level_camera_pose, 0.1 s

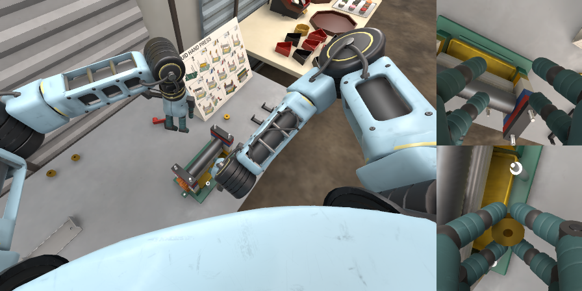R 16 544 194, -9 91 40, 89 25 -37, 2, tips 19 -9 131, 19 9 131, -19 9 131, -19 -9 130. L -113 436 320, -3 100 7, 18 -7 98, 38, tips 18 27 131, 19 -27 131, -19 -27 131, -19 27 131. Base. Camera 673, 0 88 47, 100 0 0
R504636298491591540589525463002t500500500i500500500m500500500r500500500 L472609330497600507518493598038t500500500i500500500m500500500r500500500 B500500500

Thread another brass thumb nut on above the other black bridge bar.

Ri500500499 L448612328493599512480486597041t500502500i500498500m500499500r500502500
